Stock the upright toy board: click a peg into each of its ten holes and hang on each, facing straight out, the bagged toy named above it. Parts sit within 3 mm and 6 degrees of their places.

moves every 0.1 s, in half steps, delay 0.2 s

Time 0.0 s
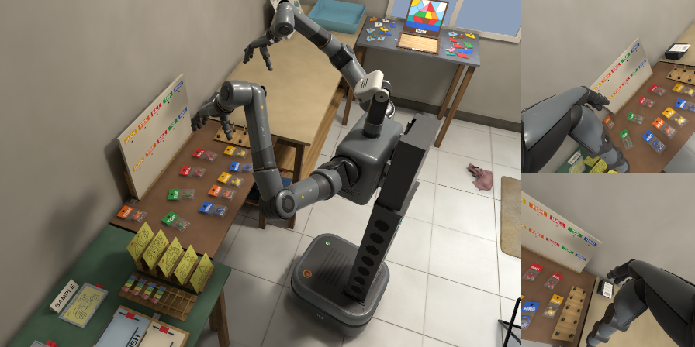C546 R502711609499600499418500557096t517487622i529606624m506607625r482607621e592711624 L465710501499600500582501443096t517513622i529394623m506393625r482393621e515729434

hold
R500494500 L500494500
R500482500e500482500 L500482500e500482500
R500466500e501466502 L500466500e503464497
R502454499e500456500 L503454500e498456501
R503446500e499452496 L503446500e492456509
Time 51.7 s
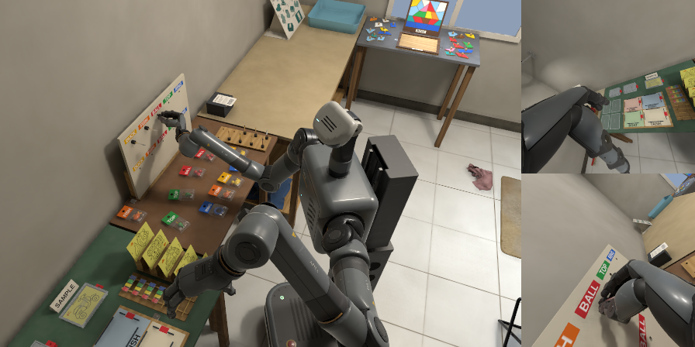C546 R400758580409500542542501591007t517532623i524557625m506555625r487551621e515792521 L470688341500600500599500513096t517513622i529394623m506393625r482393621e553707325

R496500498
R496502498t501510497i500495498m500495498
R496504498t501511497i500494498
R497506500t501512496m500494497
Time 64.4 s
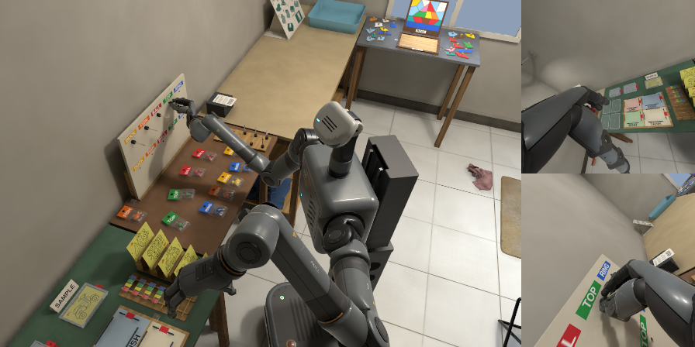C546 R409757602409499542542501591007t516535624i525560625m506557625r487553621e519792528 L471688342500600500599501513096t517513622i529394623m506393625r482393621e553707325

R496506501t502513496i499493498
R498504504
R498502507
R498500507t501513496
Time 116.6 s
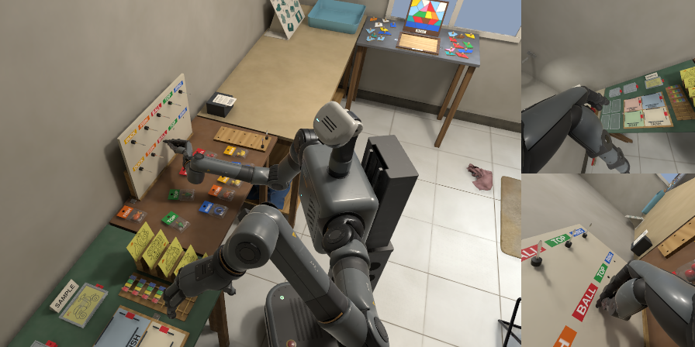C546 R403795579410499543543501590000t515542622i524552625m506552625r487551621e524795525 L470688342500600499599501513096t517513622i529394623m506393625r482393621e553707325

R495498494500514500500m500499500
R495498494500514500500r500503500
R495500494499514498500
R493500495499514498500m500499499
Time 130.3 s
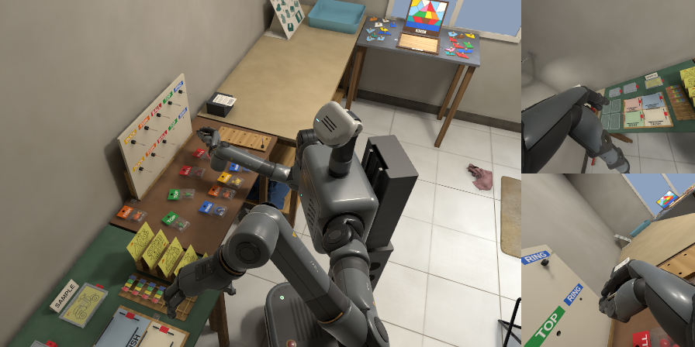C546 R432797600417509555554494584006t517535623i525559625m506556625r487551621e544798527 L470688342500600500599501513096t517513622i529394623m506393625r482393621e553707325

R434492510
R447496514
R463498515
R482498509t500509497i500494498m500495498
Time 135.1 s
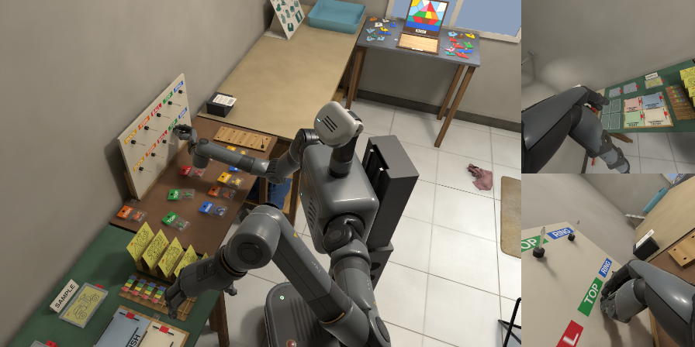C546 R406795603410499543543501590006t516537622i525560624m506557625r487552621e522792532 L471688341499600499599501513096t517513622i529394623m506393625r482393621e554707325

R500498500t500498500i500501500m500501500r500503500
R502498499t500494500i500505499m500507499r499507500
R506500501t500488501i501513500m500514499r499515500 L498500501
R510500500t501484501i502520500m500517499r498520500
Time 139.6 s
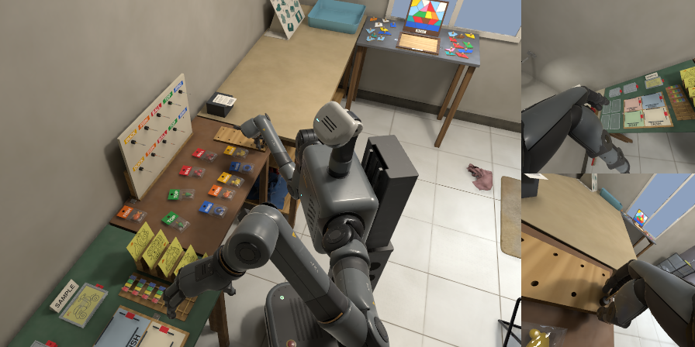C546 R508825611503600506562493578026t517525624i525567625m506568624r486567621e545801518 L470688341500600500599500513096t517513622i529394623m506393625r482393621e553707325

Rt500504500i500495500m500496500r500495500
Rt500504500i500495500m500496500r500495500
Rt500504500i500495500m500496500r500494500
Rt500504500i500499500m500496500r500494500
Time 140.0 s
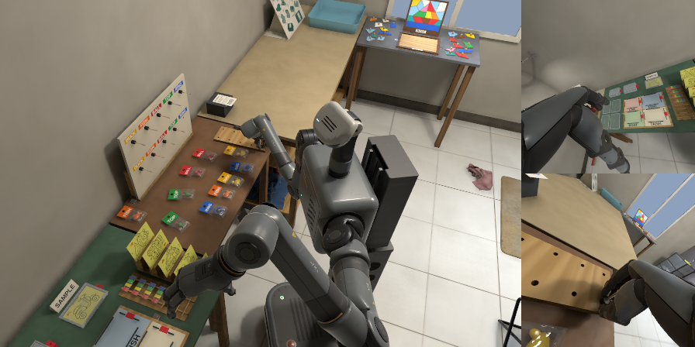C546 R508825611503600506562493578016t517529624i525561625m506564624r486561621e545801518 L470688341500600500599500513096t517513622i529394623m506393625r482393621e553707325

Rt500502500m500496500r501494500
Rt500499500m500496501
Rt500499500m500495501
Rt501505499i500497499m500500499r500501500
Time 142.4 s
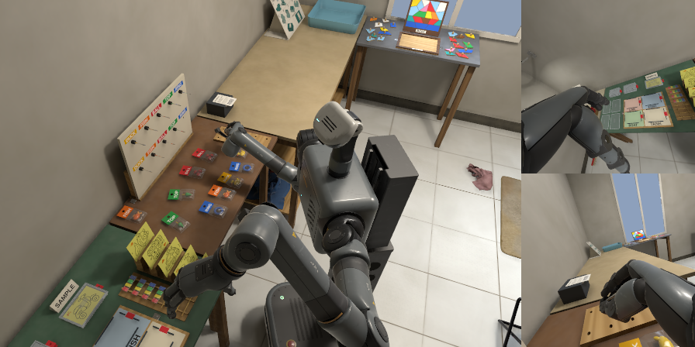C546 R465801615449549571572479566007t516534623i524558625m506558624r487553621e551799525 L470688342500600500599501513096t517513622i529394623m506393625r482393621e553707325

R419488514510466541500
R417488515503462539500
R421488517502462537500
R427490518501466533500
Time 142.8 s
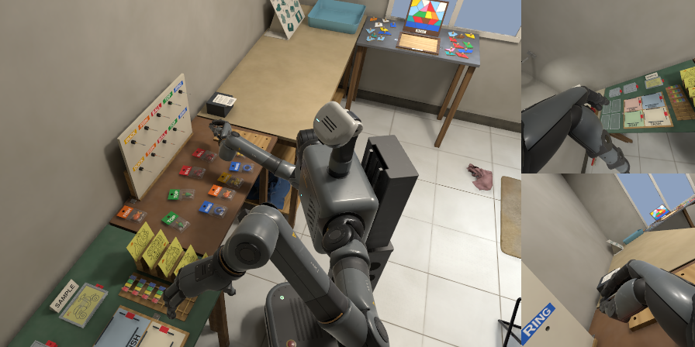C546 R446798617424519562561490579007t516535623i525558625m506558625r487553621e548798529 L470688341500600500599501513096t517513622i529394623m506393625r482393621e553707325

R432492521501480520500
R440494521
R451494519
R463496515
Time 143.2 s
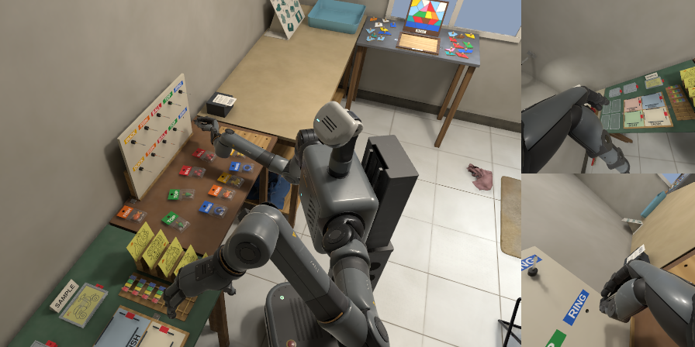C546 R429796620409499542542501591007t516535623i525558625m506558625r487553621e539795535 L470688342499600500599501513096t517513622i529394623m506393625r482393621e553707325

R482498509t502510497
Rt502508498i499493498m500498499
hold
R500498500
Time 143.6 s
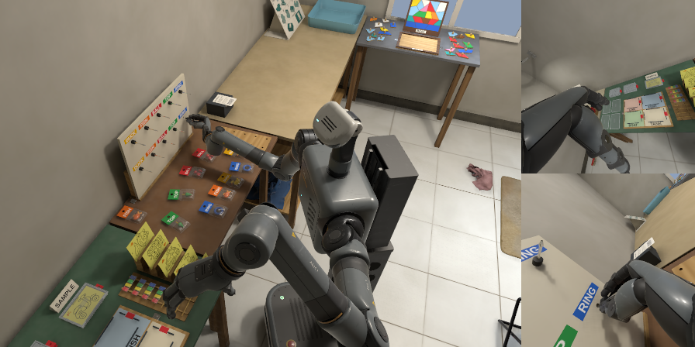C546 R420795623409499542542501591007t516535623i525558625m506558625r487553621e530792537 L470689341500600500599500513096t517513622i529394623m506393625r482393621e553707325

hold
hold
hold
hold
R494500502
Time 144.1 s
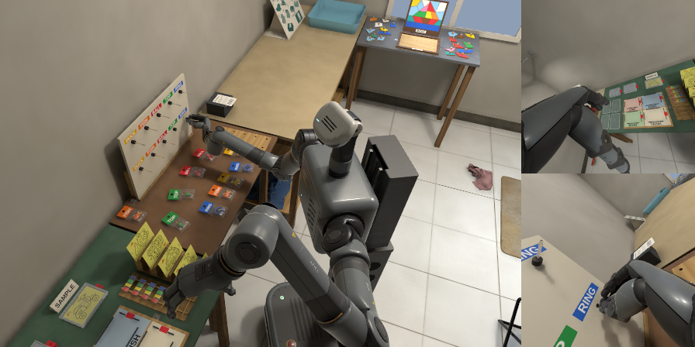C546 R421795623409499542542501591008t517534624i524558625m506558624r487553621e530792537 L470688341500600499599500513096t517513622i529394623m506393625r482393621e553707325

R485500504498498501500
R484500505
R488500504
R494498502
R497496500
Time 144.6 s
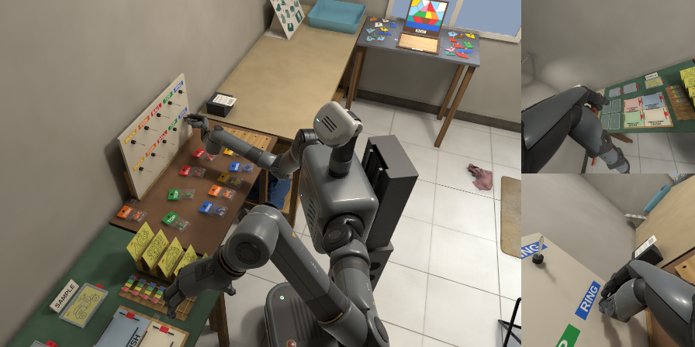C546 R418795624409499541541502591008t517534624i524558625m506558624r487553621e528791538 L470688341500600500599501513096t517513622i529394623m506393625r482393621e553707325

hold
R496500498m500499500
R496502498
R496506498
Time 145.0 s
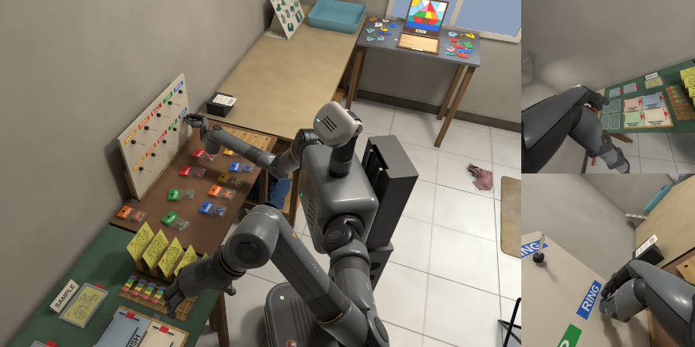C546 R417794624409499541541502591007t516534624i524558625m506558624r487553621e527791538 L470688341500600500599501513096t517513622i529394623m506393625r482393621e553707325

R497506500t502511497i499492497
R498504504t502512496i499491496m500498499
R499502506
R499500506m500497499
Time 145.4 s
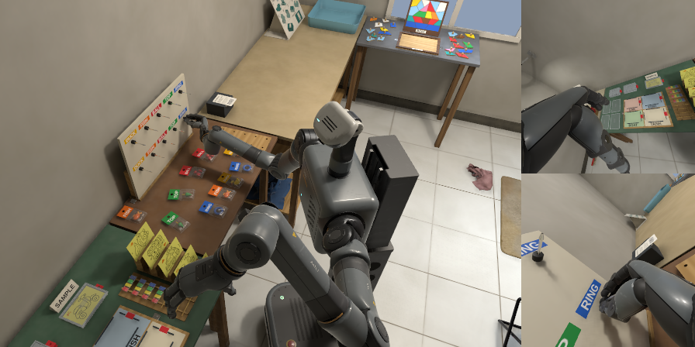C546 R417795624409499542542502591007t517535623i524558625m506559625r487553621e527791538 L470688341499600500599501513096t517513622i529394623m506393625r482393621e553707325

R499498506
R498496504
R497494500
R496494498
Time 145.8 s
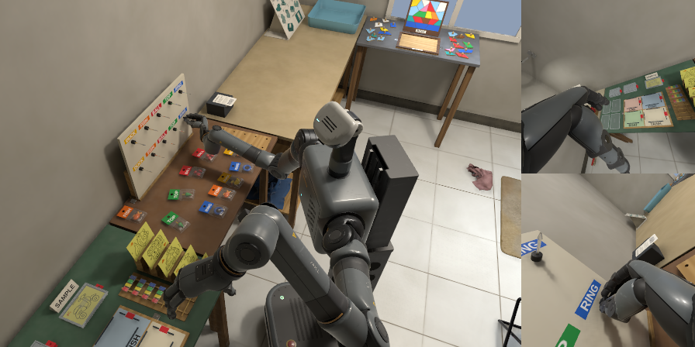C546 R417795625409499541541502591007t516535623i524558624m506558625r487553621e527791538 L470688341500600500599501513096t517513622i529394623m506393625r482393621e553707325

R494500499
R493502501
R493502501
hold
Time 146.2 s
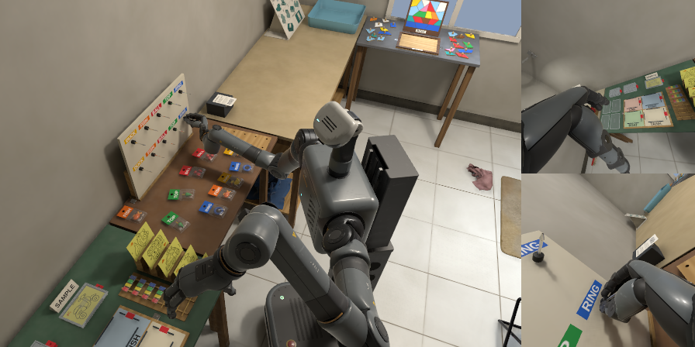C546 R417794625409499542542502591007t516535623i524558624m506558625r487553621e526790538 L470688341500600499599501513096t517513622i529394623m506393625r482393621e553707325

L498500501
hold
R494500502t503515495i499489496
R490500500t504526489i499483493m500494497
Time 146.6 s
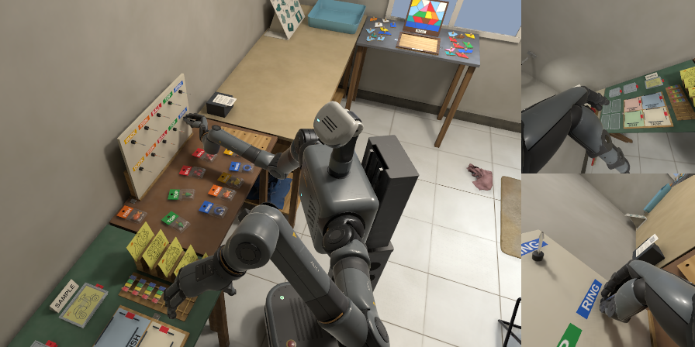C546 R417795625409499542542502591007t516535623i524558624m506558625r487553621e526790538 L471688341499600500599501513096t517513622i529394623m506393625r482393621e553707325

R486500501t505532485i498480491m500492497
R481502502i498479491
R477500503t506530486m500491497
R473500504m500490495
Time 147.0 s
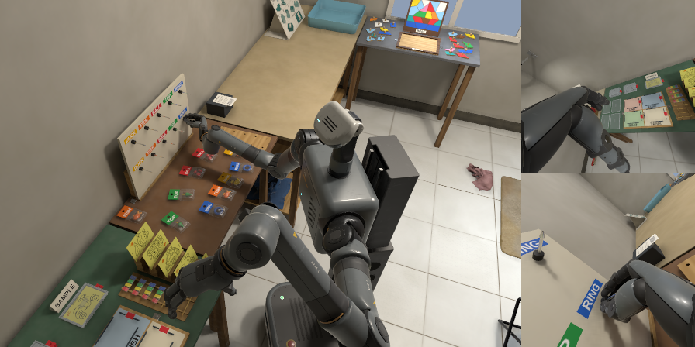C546 R416795625409499542542502591005t516537623i524558624m506559625r487553621e525790538 L471688341499600500599501513096t517513622i529394623m506393625r482393621e553707325

R473502504i498479490m500489495
R474502503t506531485i498481492
R474502503 L493500503
hold
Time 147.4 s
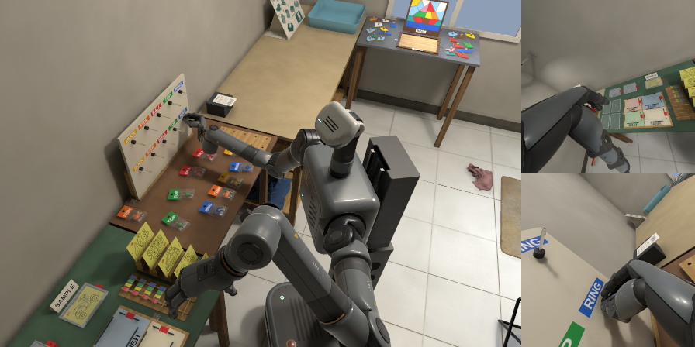C546 R415795625409499542542502591005t515537622i524557624m506559624r487553621e523789538 L471688341499600500599501513096t517513622i529394623m506393625r482393621e553707325

hold
hold
R483502501t503516494i499490496m500494498
R492502499t500499500i500499500m500499500
R494502499i500501500m500501500r500501500
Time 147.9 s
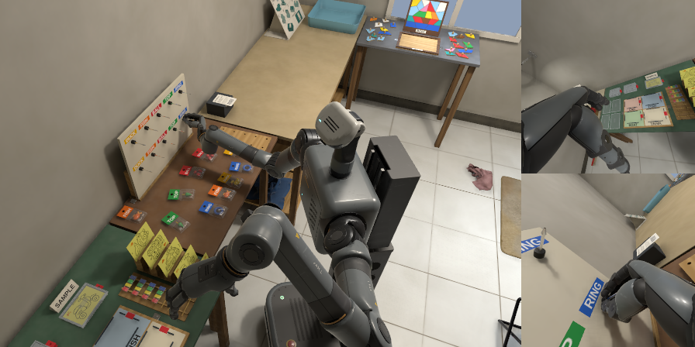C546 R415795625410499543543502590005t515538622i524558625m506560625r487553621e522789538 L472688341499600500599501513096t517513622i529394623m506393625r482393621e553707325

R496502498t500498500i500501500m500501500r500502500
R499502498t500498500i500501500m500502500r500503500 L496502501
R500502500t500497500i500501499m500502499r500504500
R501502502t501491500i501508499m500507499r499512500
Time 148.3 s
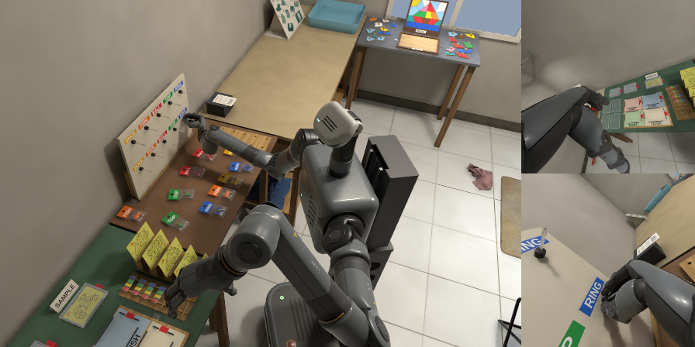C546 R415795625409499542542502591010t515536622i525561625m506562625r487554621e524790538 L471688341499600499599501513096t517513622i529394623m506393625r482393621e553707325

R504502502t501486501i501515499m500514499r498517500 L498500501
R511502501t502482501i502522499m500519500r498520500 L498500501
R517500499t501481501i502519500m500518500r498521500
R532498489t501480500i501516500m500516500r499516500
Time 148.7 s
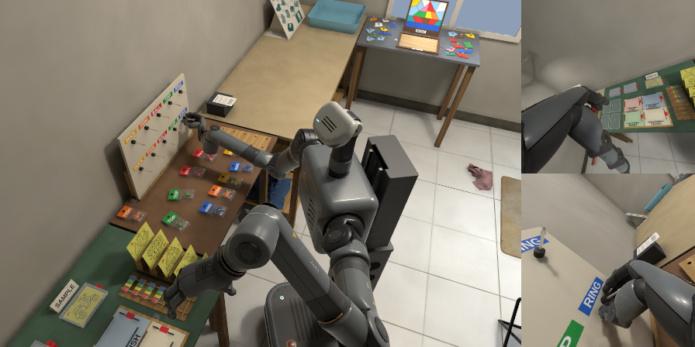C546 R415795625409499541541502591030t515525623i526572624m506572624r486568621e525790538 L470688341500600499599500513096t517513622i529394623m506393625r482393621e553707325

R548500479500502500500t500481500i501514501m500516500r498518500
R559502465501504494500t500484500i501512500m500513500r499515499
R561502451500506487500m500508500
R539506440496516473500i500503500m500503500
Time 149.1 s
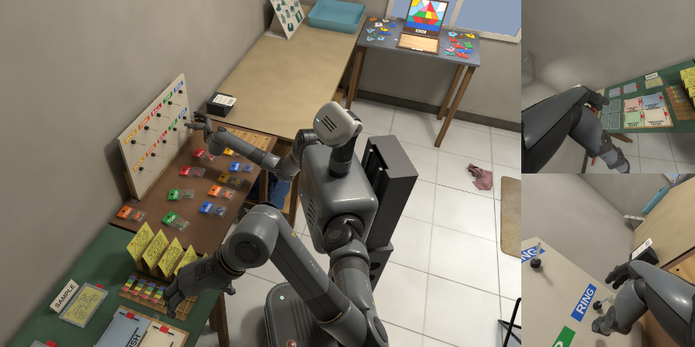C546 R422795623409499542542502591070t516505624i528591625m506591624r484588622e532793536 L470688342500600499599500513096t517513622i529394623m506393625r482393621e553707325

R510508433494524458500r500502500 L502500499
R495508430492524452500
R490510431490522449500
R492510432484518449500
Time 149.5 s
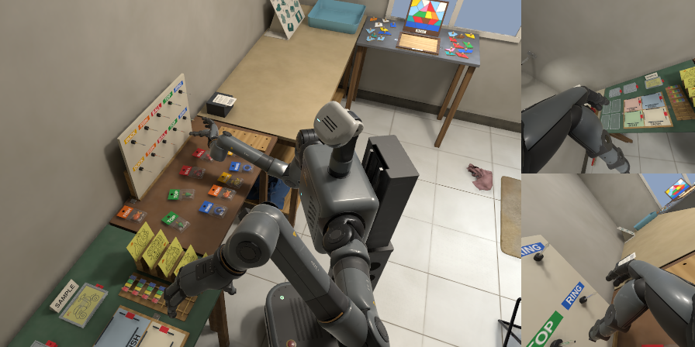C546 R431797609418522553553493584088t516495624i528599625m506599624r483599621e540797530 L471688342500600499599501513096t517513622i529394623m506393625r482393621e553707325

R492508437480514447500
R491508438476508448500
R491508441473502450500e451488491
R492508442471498451500e453486496
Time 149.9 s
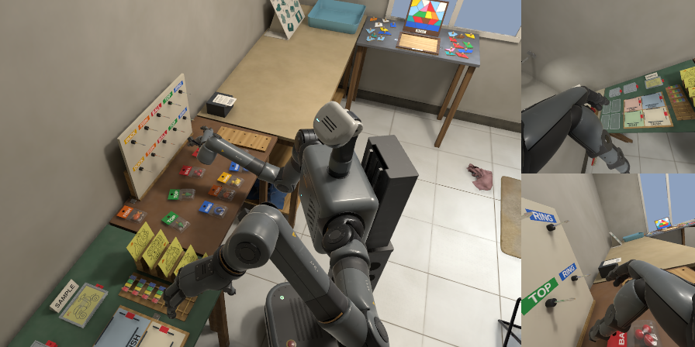C546 R430801595441557557558481579088t516495624i528599625m506599624r483599621e532797524 L470688342500600499599501513096t517513622i529394623m506393625r482393621e553707325

R492508445468494451500
R493510447467490452500
R494510451465486456500e450484473
R494510454464482459500e452484472
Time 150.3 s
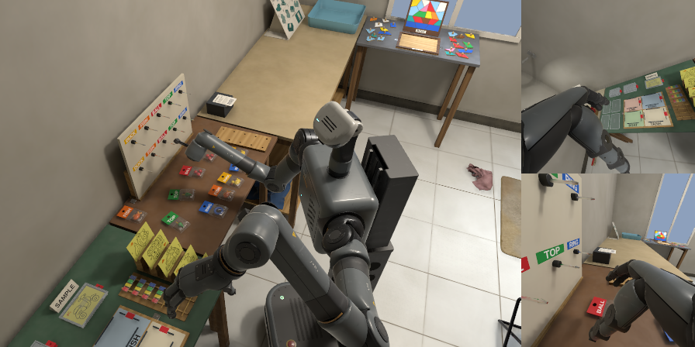C546 R429804582465585539548480585088t516495624i528598625m506599624r483599621e521795523 L470688342500600499599501513096t517513622i529394623m506393625r482393621e553707325

R494514454464480462500e455482480
R491522461468482467500e461480480
R488534469473484473500e466482481
R487542484485490484500
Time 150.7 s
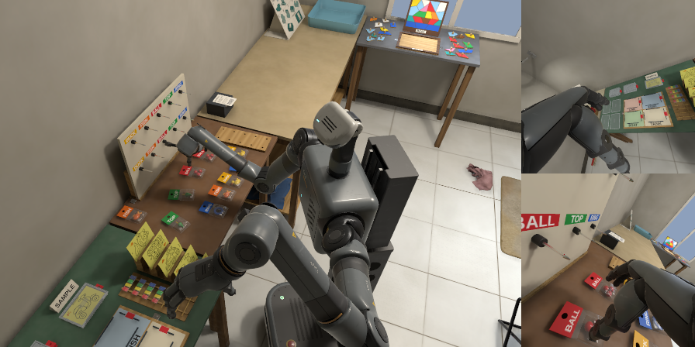C546 R429807571490599512532492594087t516495624i528598625m506599624r483599621e511791518 L470689341500600500599501513096t517513622i529394623m506393625r482393621e553707325

R487544497
R493528503
hold
hold
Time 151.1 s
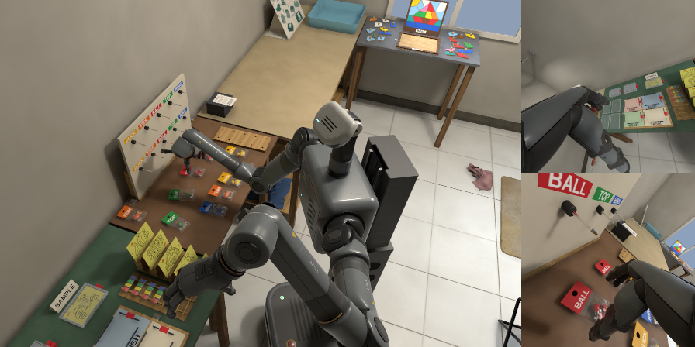C546 R427815567500600501526499597087t516495624i528598625m506599624r483599621e506788515 L470689342500600499599500513096t517513622i529394623m506393625r482393621e553707325

hold
hold
hold
R504518499498500501500t501505500i500495500m500495500r500495500
R506534498
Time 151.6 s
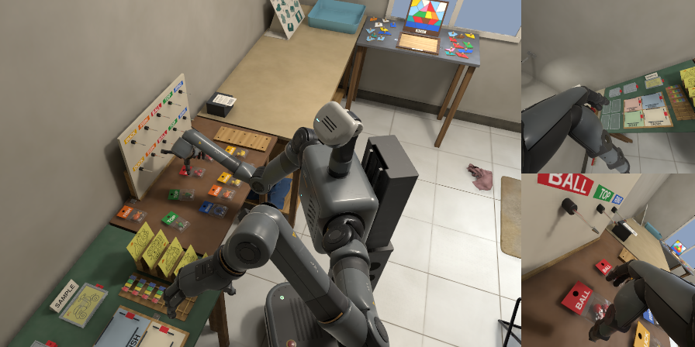C546 R426816567499600502526499597087t516495624i528598625m506599624r483599621e506788515 L470688342500600500599501513096t517513622i529394623m506393625r482393621e553707325

R504542499497498500500m500495500r500495500
R500540500t500504500i500496500m500495500r500495500
R500532500500500500500t500505500i500496500m500495500r500495500
R500522500t500505500i500496500m500495500r500495500
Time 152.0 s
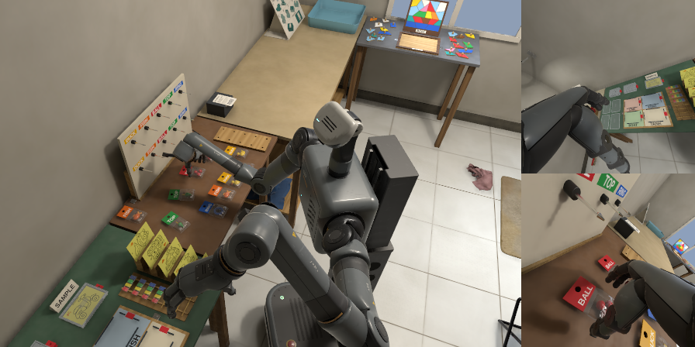C546 R427822567499600500525500597078t517499624i528594625m506594624r483594621e508790515 L470688342500600500599501513096t517513622i529394623m506393625r482393621e553707325

R500512500t500505500i500496500m500495500r500495500
Rt500505500i500496500m500495500r500495500
Rt500504500i500496500m500495500r500495500
Rt500504500i500496500m500495500r500495500
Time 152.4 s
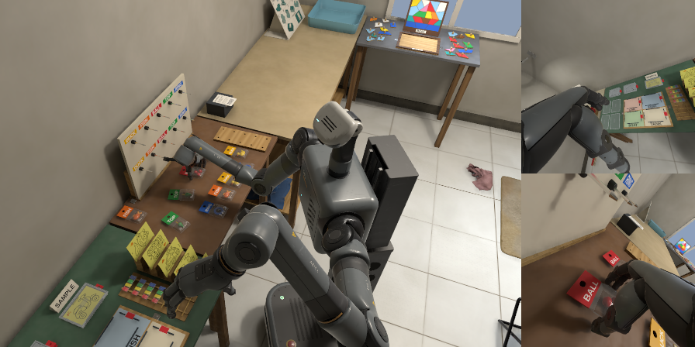C546 R427827567499600500525500597069t517504624i527590625m506589624r484589621e508790514 L470688342500600500599500513096t517513622i529394623m506393625r482393621e553707325

Rt500504500i500496500m500495500r500495500
Rt500504500i500495500m500495500r500495500
Rt500504500i500495500m500495500r500495500
Rt500499500i500495500m500501500r500495500
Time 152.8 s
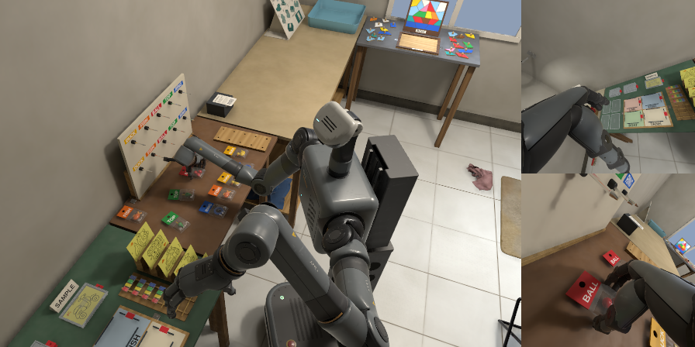C546 R427827567499600500525500597057t517509624i527584625m506582625r484582621e508790514 L470688342500600499599500513096t517513622i529394623m506393625r482393621e553707325

Rt499500500i500500499m500499500r500500501
Rt500505500i500499500r500499500
Rt500511500i500498500m500497500
Rt500509499i500496500r500498499
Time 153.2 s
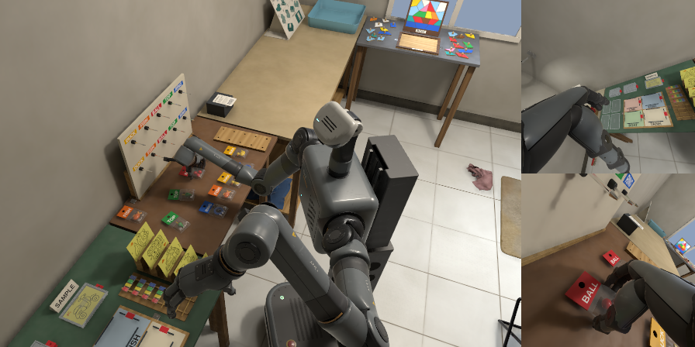C546 R427827567499600500525500597056t517508624i527580625m506581625r485578621e508790514 L470688342500600499599500513096t517513622i529394623m506393625r482393621e553707325

Ri500495499m500497499
Rm500496499
R501498502t500508500i500496500
R503478500m500498500
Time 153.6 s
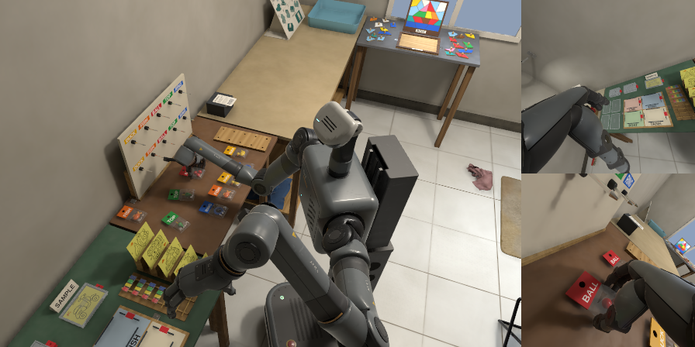C546 R427827567499600500525500597053t517510623i527580625m506580625r485579621e508790514 L470688342500600500599500513096t517513622i529394623m506393625r482393621e553707325

R506458498501502502500
R505448496509504508500
R503450497518510516500
R502466499527516524500
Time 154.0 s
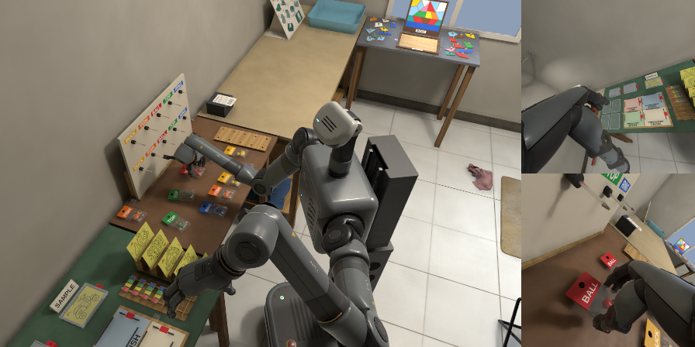C546 R428823567498600501526500597053t517510624i527580625m506580625r485579621e508790514 L470688342500600499599500513096t517513622i529394623m506393625r482393621e553707325

R499484498535520531500
R497494500539520533500e534518491
R496494501539518535500e537516517
R497494503537512539500e544514542
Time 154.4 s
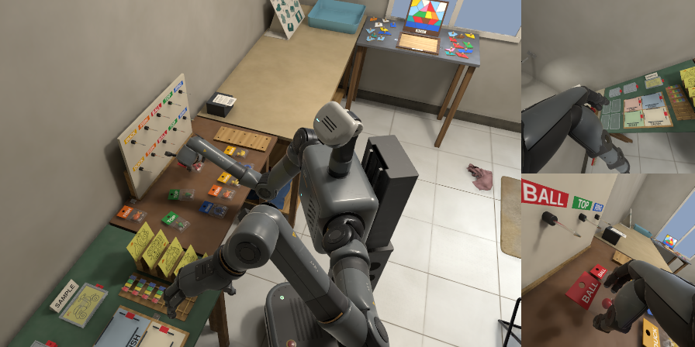C546 R428815568483596521537487592053t517510624i527580625m506580625r485579621e513793510 L470688342500600499599500513096t517513622i529394623m506393625r482393621e553707325

R497498503534506545500e547512552
R497500503532504546500e542510536
R497498503532502546500
R495496504528496547500
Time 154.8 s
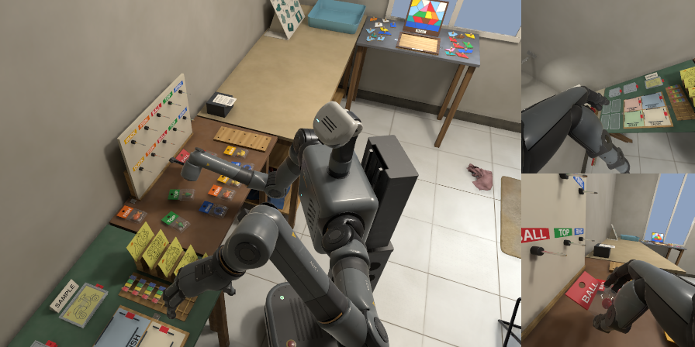C546 R426813569460578549552475582053t517510624i527580625m506580625r485579621e522796517 L470688342500600500599500513096t517513622i529394623m506393625r482393621e553707325

R497498505523488551500
R496498508519482552500
R498498510517480550500
R496496511511476548500
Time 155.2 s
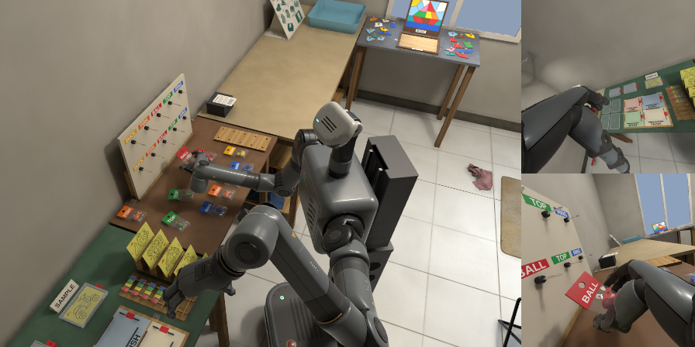C546 R424812570435547560558479579053t517510624i527580625m506580625r485579621e531798520 L470689341500600500599500513096t517513622i529394623m506393625r482393621e553707325

R493496513502470547500
R486496514500468541500
R477498516499474534500
R468498518498486520500
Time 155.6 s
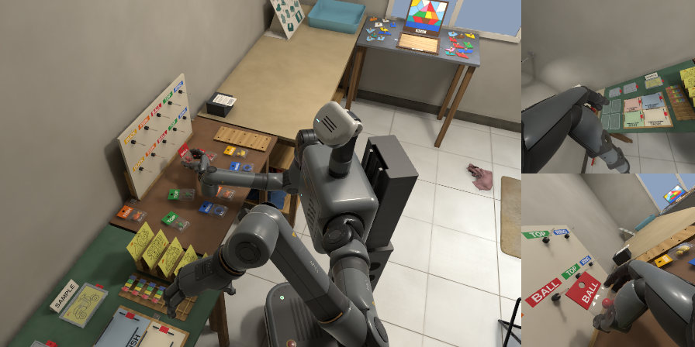C546 R422810572414514549548492587053t517510624i527580625m506580625r485579621e539799524 L470688342500600500599500513096t517513622i529394623m506393625r482393621e553707325

R464498516
R476500509 L499500498
R494500502500500500500
hold
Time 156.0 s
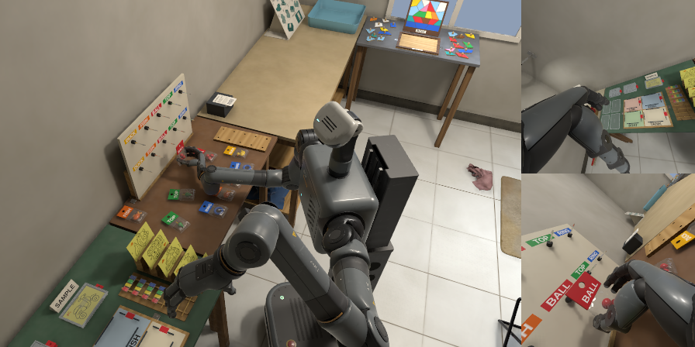C546 R415809575407499538538499593053t517510624i527580625m506580625r485579621e537797528 L470688342500600499599501513096t517513622i529394623m506393625r482393621e553707325

hold
hold
hold
R491498505500500497500
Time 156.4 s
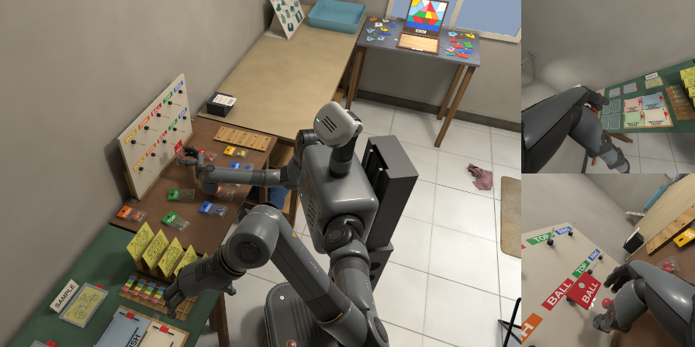C546 R415809575407499537537499593053t517510624i527580625m506580625r485579621e536797528 L470688341500600500599501513096t517513622i529394623m506393625r482393621e553707325

R482498509
R478498510
R476498512
R473498511
